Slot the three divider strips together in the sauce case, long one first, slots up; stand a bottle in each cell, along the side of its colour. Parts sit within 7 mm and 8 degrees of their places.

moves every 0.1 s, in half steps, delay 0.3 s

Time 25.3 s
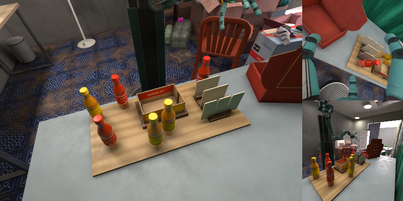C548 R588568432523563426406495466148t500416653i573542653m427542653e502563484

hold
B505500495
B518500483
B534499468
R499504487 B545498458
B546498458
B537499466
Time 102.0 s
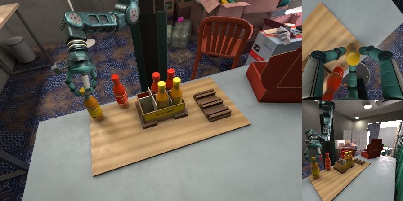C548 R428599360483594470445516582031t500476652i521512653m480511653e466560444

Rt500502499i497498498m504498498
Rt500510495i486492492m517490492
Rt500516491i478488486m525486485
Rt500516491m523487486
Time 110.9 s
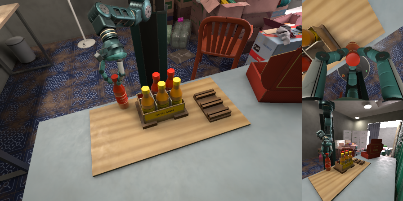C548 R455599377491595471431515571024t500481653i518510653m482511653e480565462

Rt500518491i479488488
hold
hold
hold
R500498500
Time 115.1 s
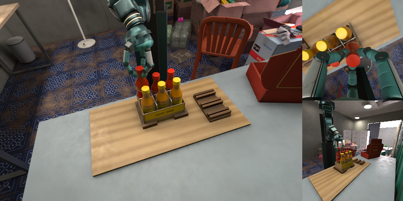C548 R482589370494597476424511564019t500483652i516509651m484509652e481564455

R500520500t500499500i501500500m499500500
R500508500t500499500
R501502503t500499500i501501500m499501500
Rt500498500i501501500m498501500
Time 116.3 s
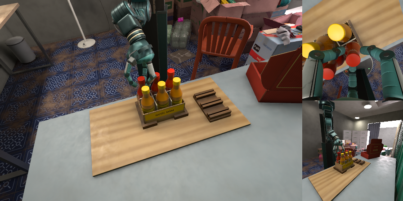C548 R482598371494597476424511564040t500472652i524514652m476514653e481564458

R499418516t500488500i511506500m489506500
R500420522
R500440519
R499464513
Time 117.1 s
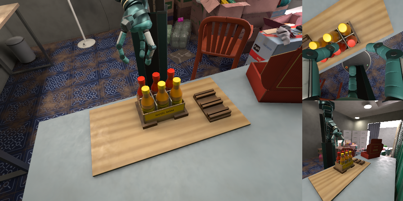C548 R482572375494597475424512564070t500457653i537522653m463521653e480563449

hold
hold
hold
R500502500
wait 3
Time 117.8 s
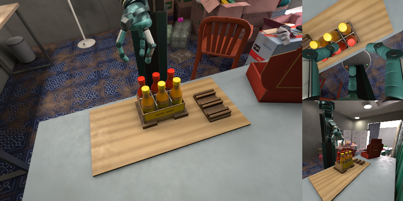C548 R482572376494597476424511564070t500457653i537522653m463521653e480563449

hold
hold
hold
hold
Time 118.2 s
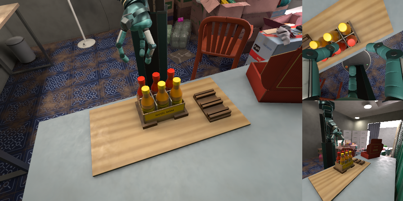C548 R482572376494597476424511564070t500457653i537522653m463521653e480563449

hold
hold
hold
hold
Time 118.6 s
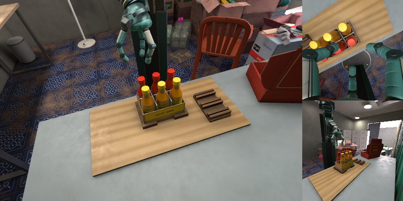C548 R482572376494597476424511564070t500457653i537522653m463521653e480563449

done
